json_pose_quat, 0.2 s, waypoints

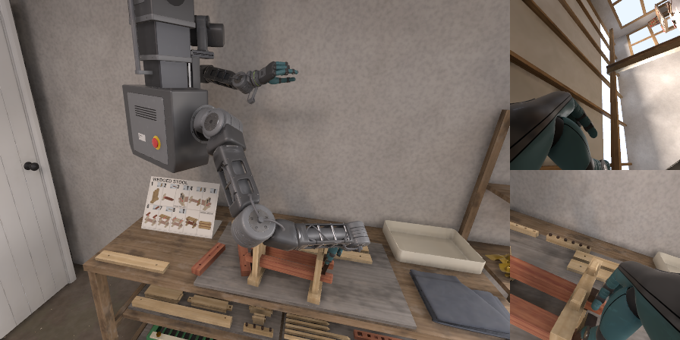R 312 -548 196, -11 24 -96, 92 38 -1, 15, tips 16 26 124, 16 68 125, 6 44 74, -10 40 66. L 391 -264 851, 69 -72 0, 64 61 -47, 22, tips 16 -21 124, 15 -72 125, 7 -43 74, -10 -40 66. Base. Camera -510 -867 842, 71 62 -34, 67 -75 4
{"right": {"position": [0.312, -0.548, 0.196], "rotation": [0.116, -0.551, -0.823, -0.071], "gripper": 0.015, "thumb": [0.016, 0.026, 0.124], "index": [0.016, 0.068, 0.125], "middle": [0.006, 0.044, 0.074], "ring": [-0.010, 0.040, 0.066]}, "left": {"position": [0.391, -0.264, 0.851], "rotation": [0.564, 0.112, 0.697, -0.429], "gripper": 0.022, "thumb": [0.016, -0.021, 0.124], "index": [0.015, -0.072, 0.125], "middle": [0.007, -0.043, 0.074], "ring": [-0.010, -0.040, 0.066]}, "base": [0.000, 0.000, 0.000]}

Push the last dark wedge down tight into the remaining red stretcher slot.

{"right": {"position": [0.311, -0.548, 0.201], "rotation": [0.120, -0.549, -0.824, -0.074], "gripper": 0.010, "thumb": [0.016, 0.028, 0.124], "index": [0.015, 0.065, 0.125], "ring": [-0.010, 0.040, 0.065]}}
